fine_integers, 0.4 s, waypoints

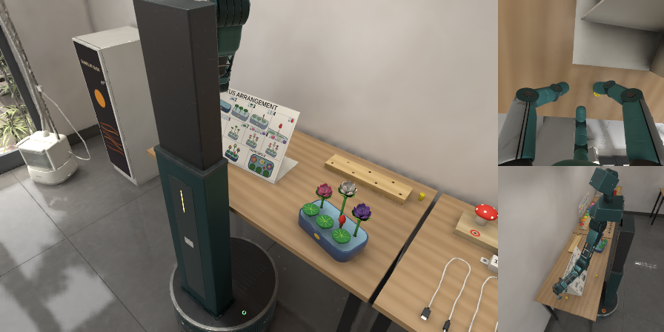R 343 331 77, -8 -10 -99, -92 39 4, 45, tips 0 -31 152, 26 15 153, -26 15 152. Base. Camera -657 -674 845, 62 50 -61, 63 -77 1
34329,33120,7718,16681,-25155,567,4463,0,-3078,15239,2642,1526,15257,-2646,1528,15213,0,0,0

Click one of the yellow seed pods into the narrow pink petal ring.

29855,34549,6828,19622,-24398,5,4435,0,-3087,15238,2665,1508,15252,-2593,1474,15207,3,1,-1
